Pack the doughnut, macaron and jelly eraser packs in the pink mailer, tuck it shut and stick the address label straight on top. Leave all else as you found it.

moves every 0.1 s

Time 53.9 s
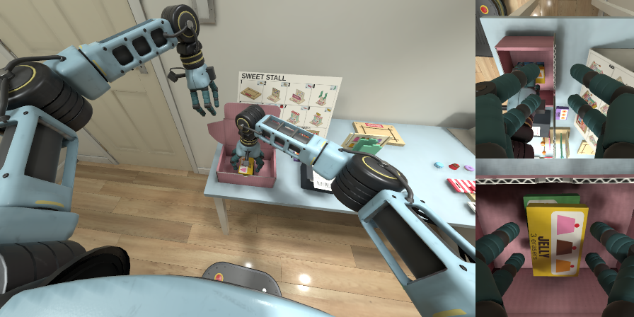C552 R505626342500600501401500511065t519460631i519541631m481541631r481459631e560569287 L472579364517598498512500599029t519523631i519477631m481477631r481523631e415538306 E512551

R508455497500494501500t500512500i500488500m500488500r500512500 L502527499
R516445494501487501500t500511500i500488500m500488500r500512500
R529442490502476502500t500503499i500496499m500496499r500504499
R540444487503467502500t500507498i500490498m500490498r500510498 L501500498
R546446485503462503500t500501500i500499500m500499500r500502500
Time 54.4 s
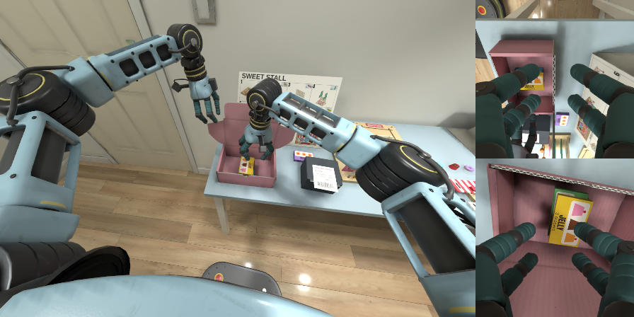C552 R513605339498600503401498488035t519474630i519526630m481526630r481474631e571561287 L472586364517598498512500599029t519523631i519477631m481477631r481523631e414540307 E512551

R548447487504459503500t500505500i500495500m500495500r500506499
R548447493504457503500t500501501i500500501m500499501r500500501
R547447501504456502500t500502500i500496500m500496500r500504500e532473487
R545451513504455502500t500499501i500500501m500500501r500499501e519471491 Le502499501
R540459524504454503500t500499500
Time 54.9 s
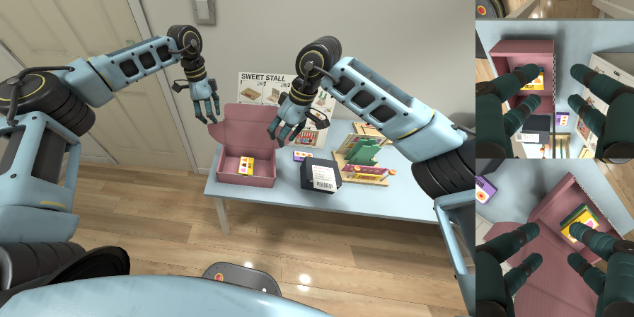C551 R532583339491599506427497432028t519478631i519522631m481522631r481478631e587552282 L472586365517598498512500599029t519523631i519477631m481477631r481523631e414541307 E512551

R532481537504454503500
R523501546504455503500i500501500m500501500r500499500
R514519541505460502500
R508526529504468502500
R504521515504480501500
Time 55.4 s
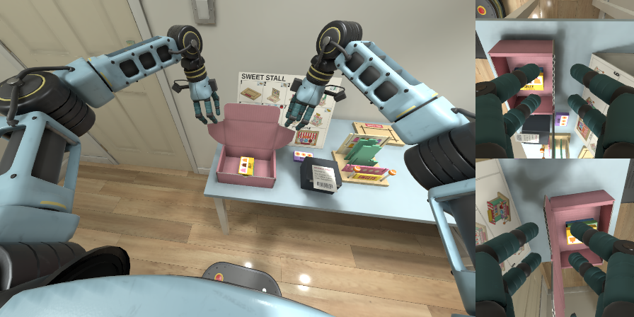C552 R541583355483599502480498402030t519477631i519523631m481523631r481477631e580548285 L472586364517598498512500599029t519523631i519477631m481477631r481523631e414541306 E512551

hold
hold
hold
hold
hold
hold
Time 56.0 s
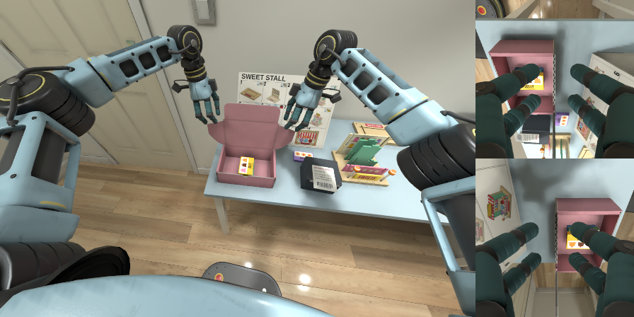C552 R542586357483598503488501401030t519477631i519523631m481523631r481477631e579549285 L472586364517598498512500599029t519523631i519477631m481477631r481523631e414541307 E512551

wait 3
R499509498 L502509498
R497519499 L504518498
R496526499 L505526498
R496526500 L505526498
R497519499 L504518498
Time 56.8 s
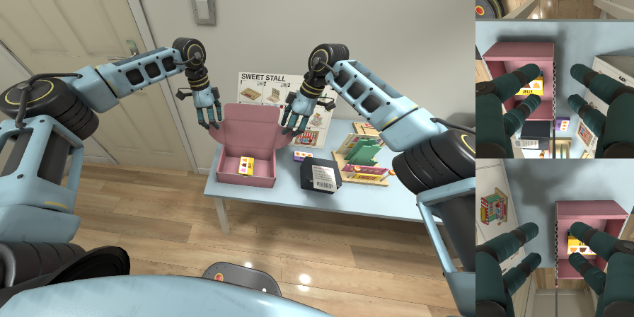C552 R540593357483598502488500401030t519477631i519523631m481523631r481477631e579553285 L473594364517598498512500599029t519523631i519477631m481477631r481523631e414543307 E512551

R498509498 L502509498
hold
R500500498500500500500
hold
hold
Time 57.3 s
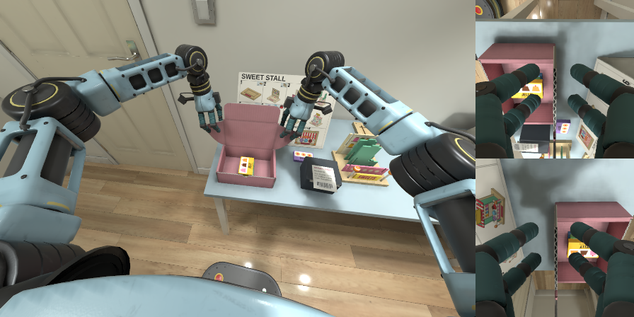C552 R540596357483598502488500401030t519477631i519523631m481523631r481477631e579554285 L474596364517598498512500599029t519523631i519477631m481477631r481523631e414544307 E512551

hold
Rt500504500i500495500m500495500r500505500 Lt500495500i500504500m500504500r500495500
hold
Rt500504500i500495500m500495500r500505500 Lt500495500i500504500m500505500r500495500
Rt500504500i500495500m500495500r500505500 Lt500495500i500504500m500504500r500495500
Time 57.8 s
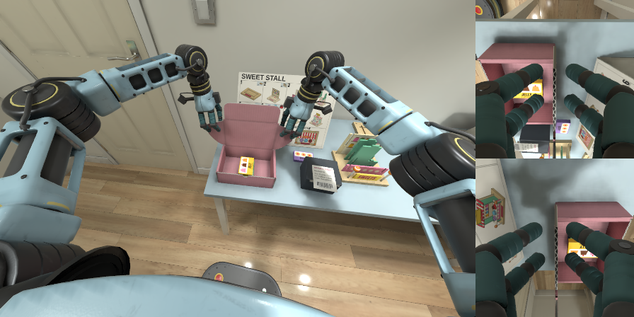C552 R540596357483598502488500401022t519481631i519518631m481518631r481482631e579554285 L474596364517598498512500599020t519518631i519481631m481481631r481518631e414544307 E512551

Rt500504500i500495500m500495500r500505500 Lt500495500i500504500m500504500r500495500
Rt500504500i500495500m500495500r500505500 Lt500495500i500504500m500504500r500495500
Rt500504500i500495500m500495500r500505500 Lt500495500i500504500m500504500r500495500
Rt500504500i500495500m500495500r500505500 Lt500495500i500504500m500504500r500495500
Rt500504500i500495500m500495500r500505500 Lt500495500i500504500m500504500r500495500
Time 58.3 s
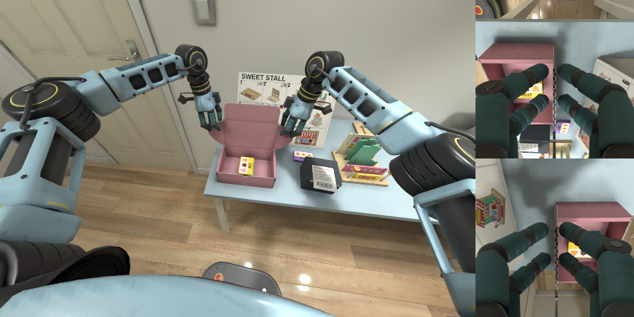C552 R540596357483598502488500401008t519487631i519511631m481511631r481489631e579554285 L474596364517598498512500599007t519510631i519487631m481486631r481511631e414544307 E512551

Rt500504500i500495500m500495500r500505500 Lt500495500i500504500m500504500r500495500
Rt500504500i500495500m500495500r500505500 Lt500495500i500504500m500504500r500495500
Rt500504500i500495500m500495500r500505500 Li500504500m500499500r500495500
Rt500504501i500498500m500500499r500501500 Lt500498499i500501499m500501499r500499499
Rt500503499i500494497m500493497r500507497 Lt500492495i500512494m500511495r500489494
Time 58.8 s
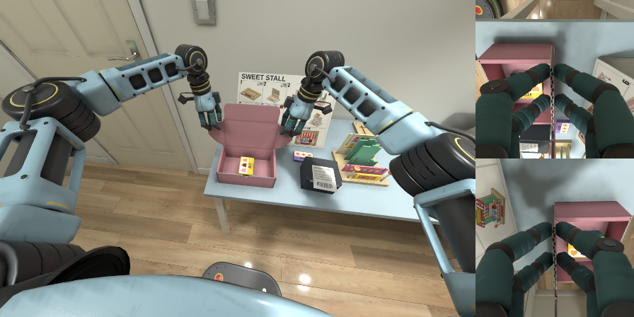C552 R540596357483598502488500401000t519492632i519508632m481509632r481492632e579554286 L474596364517598498512500599000t519506631i519489631m481489630r481507631e414544307 E512551

Rt500509495i500483491m500482491r500517491 Lt500486492i500522488m500522489r500480488
Rt500515491i500474484m500473484r500526484 Lt500483489i500528483m500526485r500474483
Rt500517490i500472482m500472482r500528482 Lt500483490i500527484r500475484
Ri500473483 Lt500484491m500524486
Rm500473483
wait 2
R500499496500508500500 L500499496500492500500
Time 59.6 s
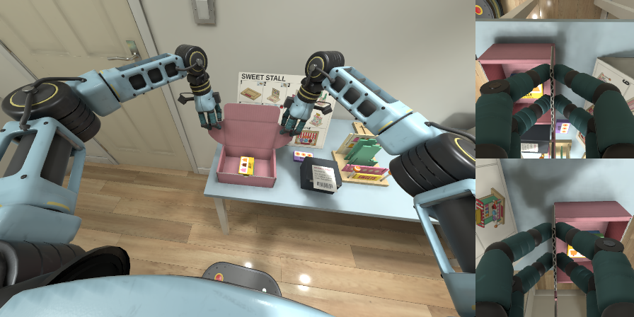C552 R540596357483598502489500401000t519493630i519506631m481507631r481494631e579554285 L474596364517598498512500599000t519504630i519491630m481492630r481505630e414544307 E512551

R499499493500516500500 L500499493500484500500
R499499491500522500500 L500499491500478500500
R498499491500524500500 L501499490500476500500
R497499491500525500500 L502499490500475500500
R496500491500525500500 L502499491500475500500
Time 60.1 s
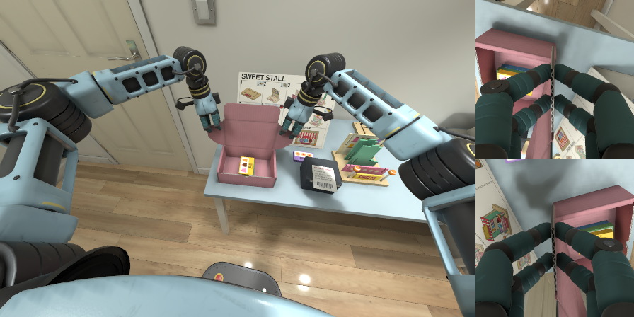C552 R539596354484598507461501408000t519492630i519505631m481507631r481494631e584555283 L474596361517598503483500599000t519504630i519491630m481492630r481505630e410544305 E512551

R496500492500524500500 L503499491500475500500
R495500492500524500500 L504499491500475500500
R495500492500524500500 L504499491500475500500
R494499492500525501500 L505499491499475500500e499494498
R494499493500525501500 L505499492500476500500
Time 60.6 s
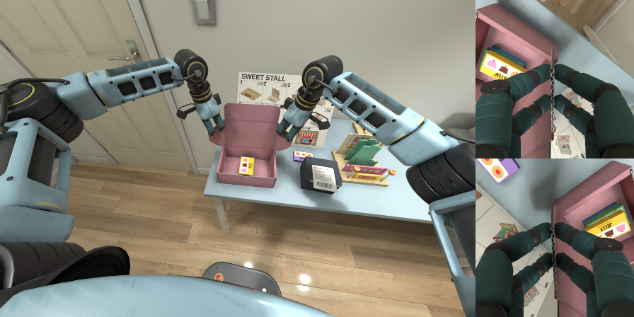C552 R538596351488598513431501428000t519492630i519505631m481507631r481494631e587556282 L475596358515598509448500586000t519504630i519491630m481492630r481505630e407543304 E512551

R493500494500525501500 L506499492500476500500
R493500494500524500500 L506499493500476500500
R493500495500524500500 L507499493500475500500
R492500495500524500500 L507500493500475499500
R492500494501525500500 L507500492501475499500
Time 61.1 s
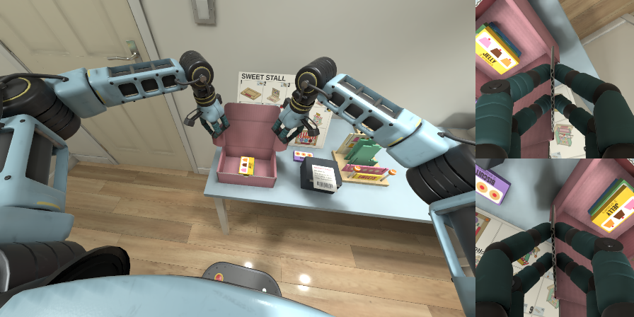C552 R535596350493598517409501457000t519492630i519505631m481506631r481494631e587556282 L477596356511598514421500562000t519504630i519491630m481492630r481505630e408540304 E512551

R491500494502524500500 L507500492502476499500
R491500493504524501500 L508500491503476499500
R491501492505524501500 L508501490505476498500
R491502491507523501500 L508502489506477498500
R491503490509522501500 L507503488509478497500
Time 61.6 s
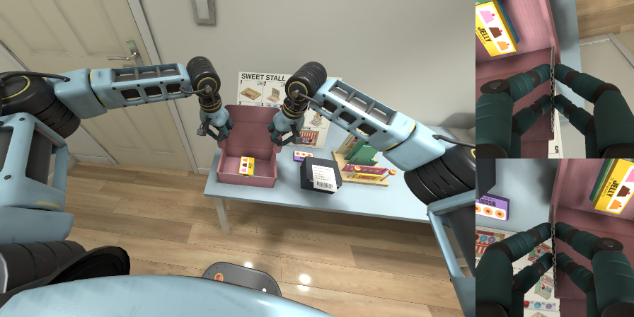C552 R532596347499597524400501492000t519492630i519505631m481506631r481493631e587557282 L479597353506597522405499530000t519504630i519491630m481492630r481505630e409539304 E512551

R491505489512520501500 L506504487511480496500
R492507486515517501500 L504507484515484496500e494497496
R493510483519512500500 L503509481518489495500e492505496
R495511482520506499500 L502511480519495496500e486535497
R497512483519501498500e510508492 L500512482519499497500e484562496
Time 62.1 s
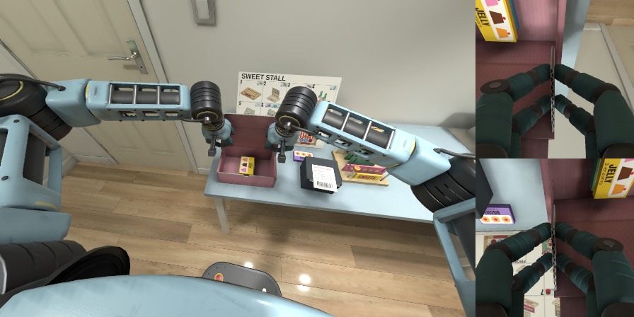C551 R529599342506589545401499515000t519492630i519505631m481506631r481493631e591560280 L481599347504590544400501509000t519504630i519491630m481492630r481505630e405542303 E512551

R498513484519498497500e515510488 L498513484520501498500e484574492
R498516483521496496500e513516487 L497515485522502498500e487571486
R498515484519496496500e510523487 L497513487520502498500e490557484
R498510489513497497500e505519491 L498509491e494535488
L498504496507501500500
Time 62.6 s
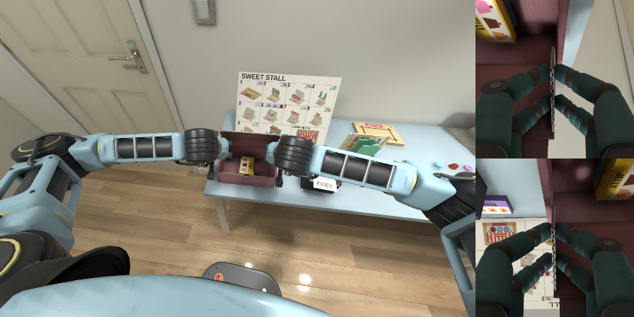C551 R529604337508574567401499512000t519492630i519505631m481506631r481493631e596567275 L480604342508575566401501511000t519504630i519491630m481492630r481505630e400567298 E512551

hold
L500500499
hold
Rt500513493i500479487m500478487r500523486
Rt500505498i500492496m500491496r500509496 L501499499500500500500
Rt500499500i500501500m500501500r500499500
Rt500497500i500503500m500503500r500497500
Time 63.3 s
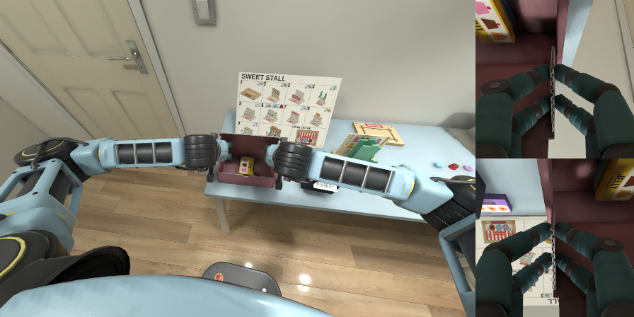C551 R528605336508573568401500512000t519491630i519507631m481507631r481491632e596568274 L480605342508573568401500511000t519504630i519491630m481492630r481505630e400569298 E512551

Rt500496500i500505500m500505500r500496500
Rt500484500i500518500m500518500r500484499
Rt500482500i500516500m500515500r500482499
Rt500486500r500488499
Rt500498500i500505500r500496500
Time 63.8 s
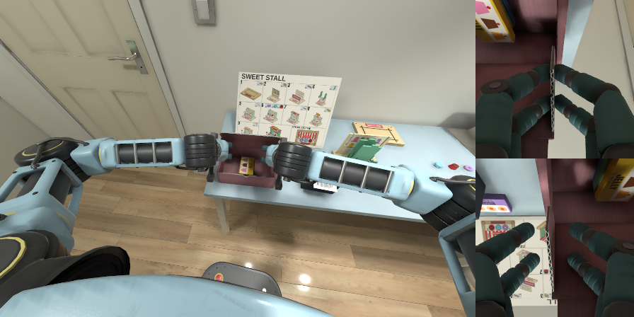C551 R528605336508573568401500511035t519472631i519523631m481523631r481475631e596568274 L480605342508573568401500512000t519504630i519491630m481492630r481505630e400569298 E512551

Lt500485492i500527484r500476485
Rt500504500
Rr500501500
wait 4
R500499498
R500492492499500500500
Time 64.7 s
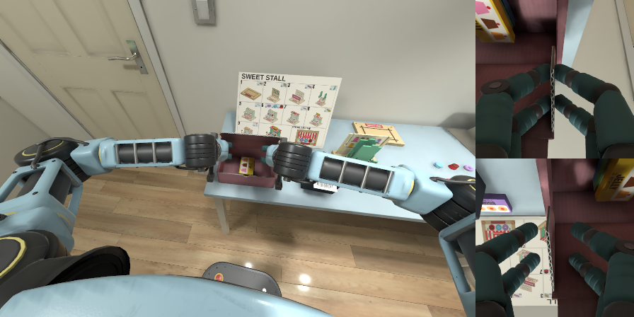C551 R528605336508573568401500511031t519476631i519524631m481524631r481476631e596568274 L480605342508573568401500512000t519504630i519492630m481492630r481505630e400569298 E512551

R499484485497500500500
R499478480495498499500
R499475479493495498500
R501477480492490495500
R502480483491486492500
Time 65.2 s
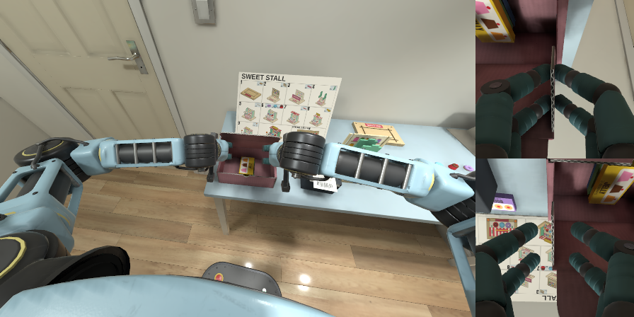C551 R528596328506578562400504504031t519476631i519524631m481524631r481476631e598564274 L480605342508573568401500512000t519504630i519492630m481492630r481505630e400569298 E512551

R503483485490483490500
R503484486490482489500
R503484488491481488500
R502484490492481488500
R500483492493481488500
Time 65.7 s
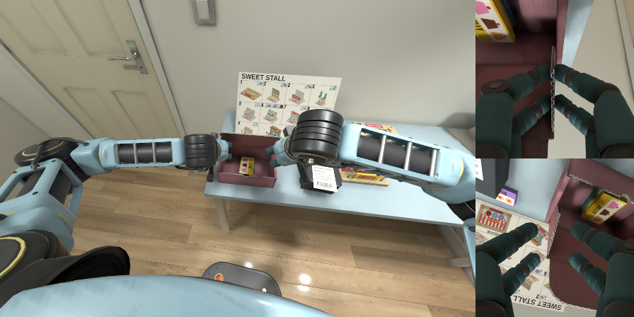C551 R529590323504585553405520476031t519476631i519524631m481524631r481476631e599558274 L480605342508573568401500512000t519504630i519492630m481492630r481505630e400569298 E512551

R498482494494480488500
R496482496496480488500
R495482499497480489500
R494481501498480489500
R493481501498480488500
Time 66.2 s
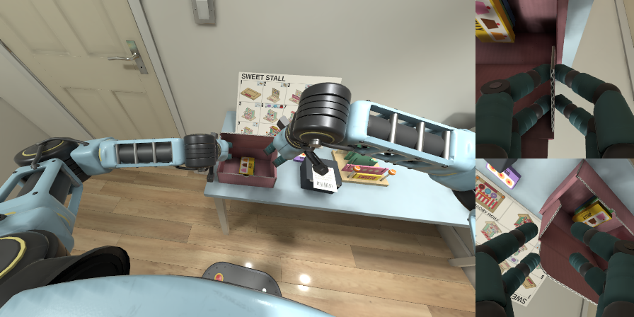C551 R527582323504587549421533448031t519476631i519524631m481524631r481476631e597552276 L480605342508573568401500512000t519504630i519492630m481492630r481505630e400569298 E512551

R492481502499480488500
R491481503499480488500e490482506
R487484503500480488500
R484486504501480488500
R478491506502480488500
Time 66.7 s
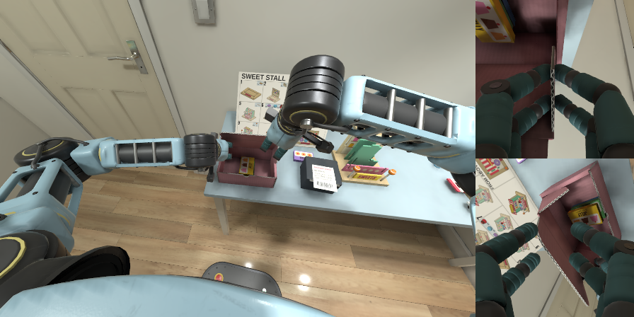C551 R522575324505586550447545428031t519476631i519524631m481524631r481476631e592545279 L480605342508573568401500512000t519504630i519492630m481492630r481505630e400569298 E512551

R472495508502480488500
R468499509503481487500
R466501509504481487500
R470505510505483488500 Li500526483m500524485
R477510512505484489500
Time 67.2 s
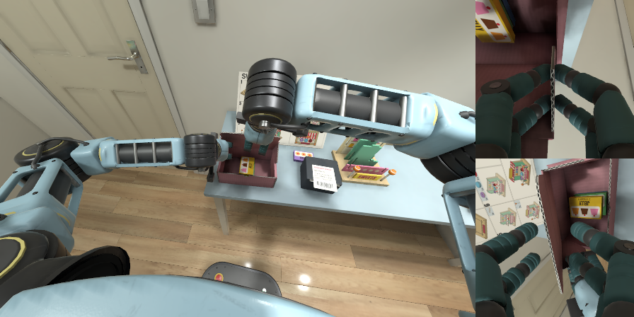C551 R509575329507583556478556420031t519476631i519524631m481524631r481476631e581541284 L480605342508573568401500512000t519505630i519492630m481492630r481505630e400569298 E512551

R487515514506488491500
R496518514506491493500
R500514510505494496500
R502508505
hold
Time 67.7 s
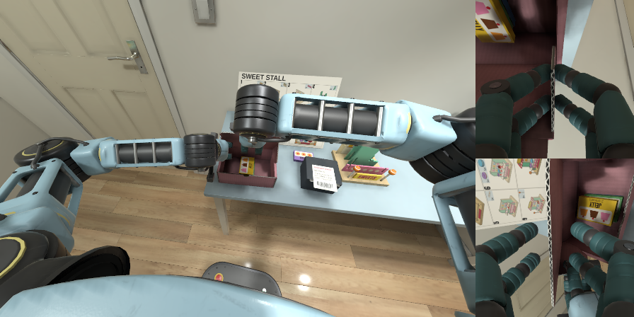C551 R507581334507579562491562422031t519476631i519524631m481524631r481476631e578542286 L480605342508573568401500512000t519505630i519492630m481492630r481505630e400569298 E512551

R501500499500500500500
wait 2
Rt500504500i500495500m500495500r500505500
hold
Rt500504500i500495500r500505500
Rt500504500i500495500m500495500r500505500
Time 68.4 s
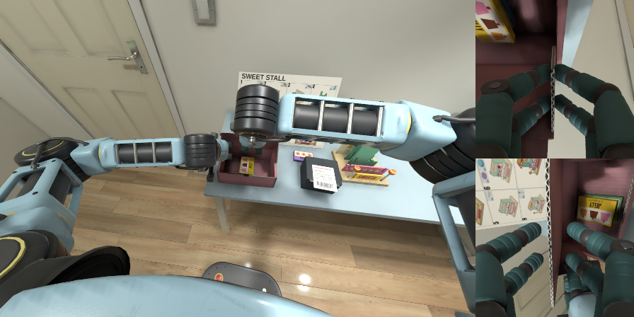C551 R507581334507579561491562422023t519480631i519519631m481520631r481480631e578542286 L480605342508573568401500512000t519505630i519492630m481492630r481505630e400569298 E512551

Rt500504500i500495500m500495500r500505500
Rt500504500i500495500m500495500r500505500
Rt500504500i500495500m500495500r500505500
Rt500504500i500495500m500495500r500505500
Rt500504500i500495500m500495500r500505500
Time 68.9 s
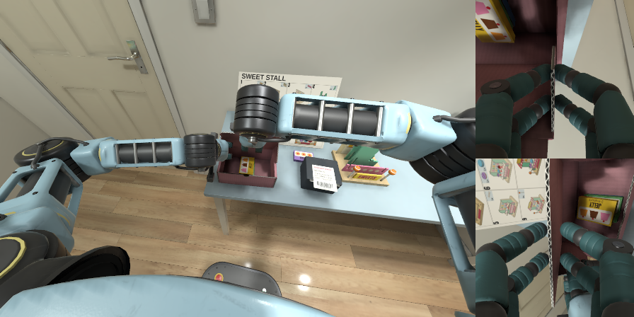C551 R507581334507579561491562422011t519486631i519512631m481513631r481487631e578542286 L480605342508573568401500512000t519505630i519492630m481492630r481505630e400569298 E512551

Rt500504500i500495500m500495500r500505500
Rt500504500i500495500m500495500r500505500
Rt500504500i500495500m500495500r500499500
Rt500504500i500496500m500495500r500499500
Rt500503499i500494498m500495498r500507497
Rt500512494i500481489m500481489r500522489
Rt500520488i500470479m500470479r500532480
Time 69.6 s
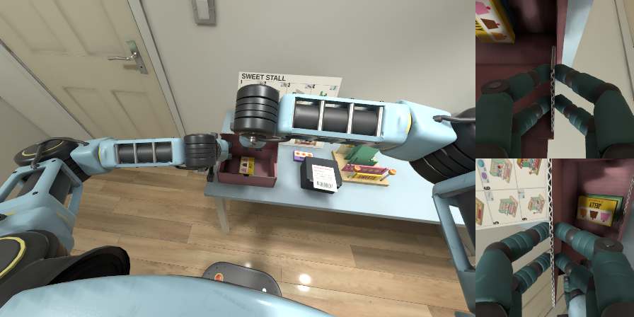C551 R507581334507579561491562422000t519492630i519505631m481506631r481492631e578542286 L480605342508573568401500512000t519505630i519492630m481492630r481505630e400569298 E512551

Rt500522486i500467475m500467475r500534476
Rm500468476
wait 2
Lt500492496i500515492m500515492r500486492
Lt500499500i500501500m500501500r500499500
Lt500502500i500498500m500498500r500502500
Lt500504500i500496500m500496500r500504500
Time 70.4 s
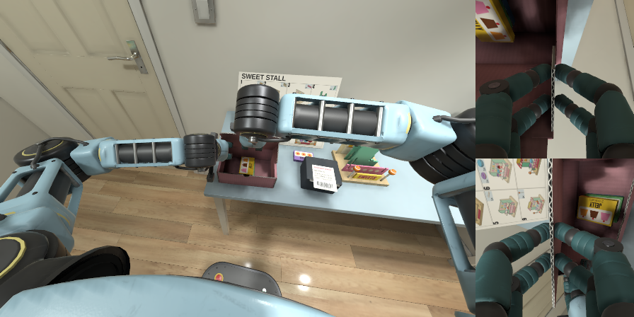C551 R507581334507579561491562422000t519492630i519505630m481505630r481492630e578542286 L480605342508573568401500512001t519507631i519490630m481490630r481507631e400569298 E512551

Lt500511500i500491500m500491500r500510500
Lt500521500i500481501m500479500r500521500
Lt500521500i500485501m500485501
Lt500512500r500513500
Lt500503500i500496500
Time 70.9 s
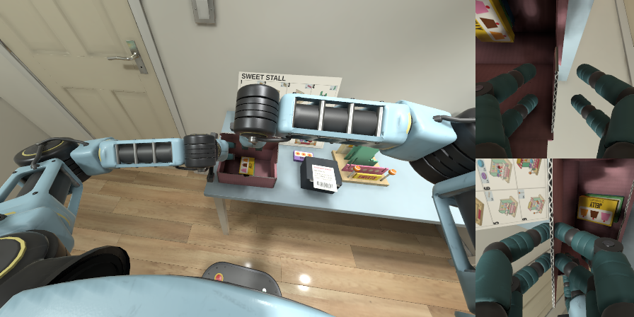C551 R507581334507579561491562422000t519492630i519505630m481505630r481492630e578542286 L480605342508573568401500511040t519529631i519473631m481473631r481527631e400569298 E512551

hold
Lm500499500
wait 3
L500496496499500500500
L499488489498500500500
L495481484496501500500
L487478483494501498500
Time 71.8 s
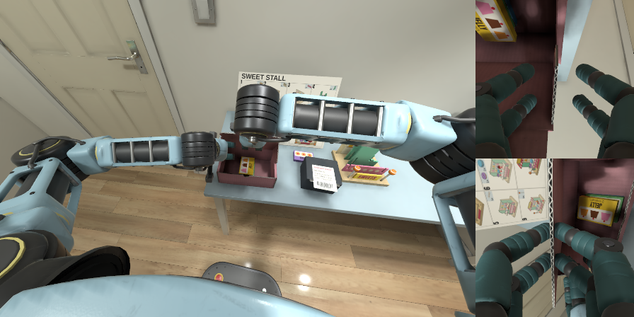C551 R507581334507579561491562422000t519492630i519505630m481505630r481492630e578542286 L480602339508575566401501512040t519528631i519472631m481472631r481528631e399567297 E512551

L477480489491503494500
L463486498489505489500
L458493507488507485500
L462499516487508484500
R500503495502500500500 L474504523486508483500
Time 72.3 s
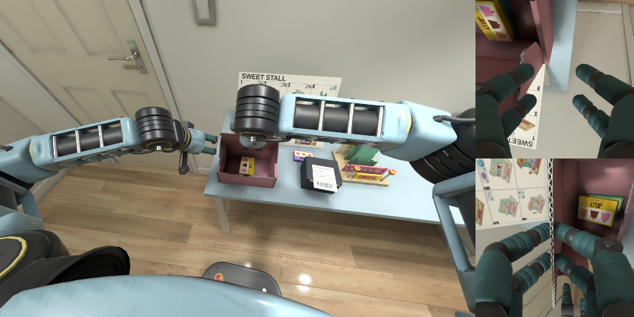C551 R507581334507579561491562422000t519492630i519505630m481505630r481492630e578542286 L467597339525582552403518518040t519528631i519472631m481472631r481528631e383560281 E512551

R500510487505500499500 L486508530486507483500
R499517479508500499500 L495512533485507483500
R498521475510500499500 L499513535485507484500
R498524475511500499500 L502515535485507484500
R498526476511500498500 L503516535485507484500
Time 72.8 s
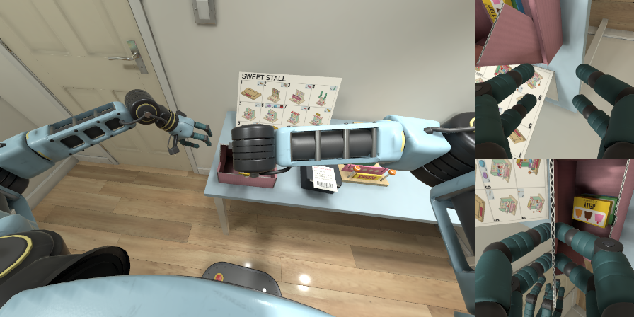C551 R506587327507571570492570430000t519492629i519505630m481505630r481493630e578545286 L464602352550582529413546521040t519528631i519472631m481472631r481528631e383561281 E512551

R498528477511500498500e489505504 L505518535485507484500
R498529478511500498500e485500505 L508522536485507484500e532520532
R498530480512500498500t500520489m500468476e480495506 L516527535485507485500
R499531482512500498500e474494506 L526534533486507486500
R500521488510500499500e476486504 L535538527488506488500
